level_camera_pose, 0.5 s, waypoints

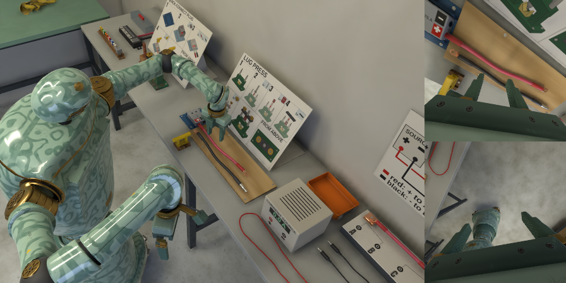R -81 834 454, 0 100 0, -15 0 -99, 110. L 46 1033 999, 1 100 0, 80 -1 -61, 48. Base. Camera 1112, 2 73 68, 100 -3 0
R480709363500600500485500401110 L512758500501600500580499439048 B500500500

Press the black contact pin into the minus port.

L519757485501600499532499405048
